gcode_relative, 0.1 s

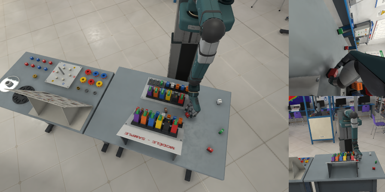R 540 -1 27, 32 -43 -85, 80 60 0, 15, tips 15 25 124, 15 66 126, 7 44 66. Base. Camera 1026 -186 1044, -51 -10 -86, -11 99 -5

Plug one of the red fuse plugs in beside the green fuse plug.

G91 G1 X-2.6 Y-3.0 Z11.6 A-0.1 B-0.2 C-0.3 S0.1
M100 (thumb) 0.6 6.1 -2.0
M100 (index) 1.0 -6.1 -2.5
M100 (middle) 0.1 0.5 -1.8
